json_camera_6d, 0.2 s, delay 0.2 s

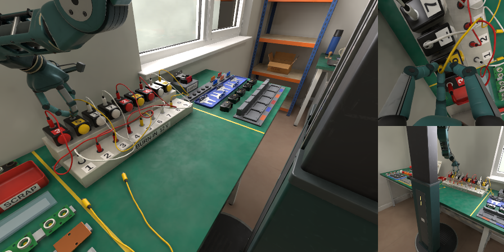R -384 -47 559, 12 76 63, 0 64 -77, 10, tips 0 -14 152, 12 7 152, -10 6 151. Base. Camera 442, 2 -82 -58
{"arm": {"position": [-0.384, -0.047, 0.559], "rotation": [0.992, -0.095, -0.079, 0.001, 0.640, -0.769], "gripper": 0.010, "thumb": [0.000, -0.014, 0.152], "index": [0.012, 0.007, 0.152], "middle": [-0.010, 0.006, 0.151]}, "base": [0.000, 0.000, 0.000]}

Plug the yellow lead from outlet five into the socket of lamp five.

{"arm": {"position": [-0.388, -0.046, 0.558], "rotation": [1.000, -0.005, -0.009, -0.004, 0.588, -0.809], "gripper": 0.000, "thumb": [0.000, -0.011, 0.151], "index": [0.007, 0.004, 0.150], "middle": [-0.009, 0.006, 0.151]}, "base": [0.000, 0.000, 0.000]}
